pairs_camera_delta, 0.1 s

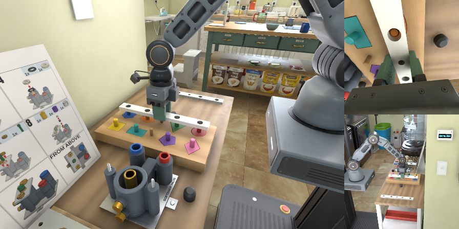R -31 -4 573, -2 84 54, 36 -50 79, 30. Base. Camera 380, 2 -84 -54

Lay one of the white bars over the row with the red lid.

position x=+0 y=+4 z=+3 rotation rx=-0.1 ry=-0.1 rz=+0.1 grip=-30 | base forward=+0 left=+0 turn_left=+0.0
